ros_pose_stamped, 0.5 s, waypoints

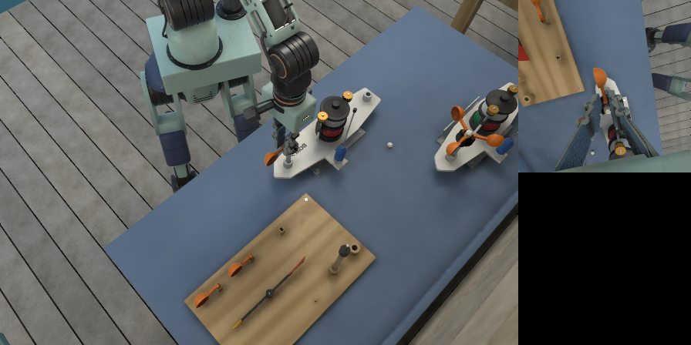R 398 120 179, -1 0 -100, -91 -42 0, 16. Base. Camera 867 -96 1004, -45 15 -88, 31 95 0
pose: {position: {x: 0.3982, y: 0.1198, z: 0.1794}, orientation: {x: 0.842, y: -0.539, z: -0.003, w: 0.000}}
gripper: {position: 0.0160}
base: {forward: 0.0000, left: 0.0000, turn_left: 0.000}

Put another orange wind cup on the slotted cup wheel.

pose: {position: {x: 0.4076, y: 0.1118, z: 0.2229}, orientation: {x: 0.842, y: -0.539, z: -0.003, w: 0.000}}
base: {forward: 0.0000, left: 0.0001, turn_left: 0.000}
